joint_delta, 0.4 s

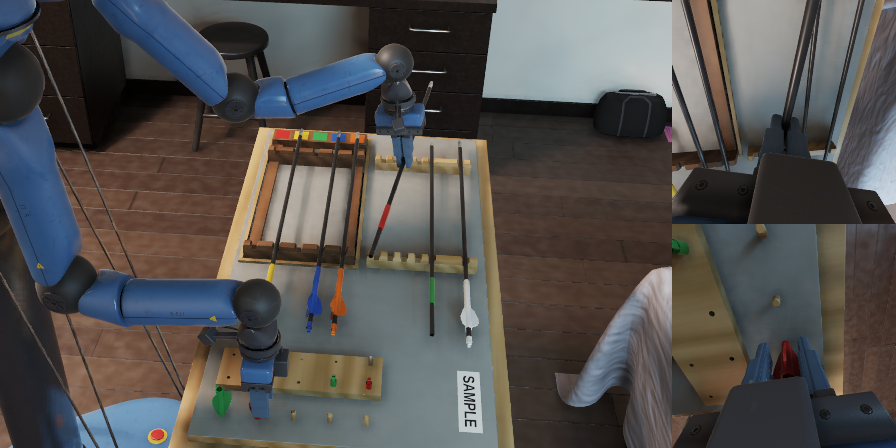R joints 8 -1 102 0 -101 -8, 430 -263 58, 0 0 -100, 1 -100 0, 32. L joints 12 33 74 3 -99 70, 646 323 174, 15 -3 -99, 98 -16 15, 8. Torso joints 793. Base. Camera 626 -1285 1229, -6 79 -61, 100 9 1

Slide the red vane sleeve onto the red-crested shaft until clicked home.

R500500499500500500471 L500500501500500500492 B500500500
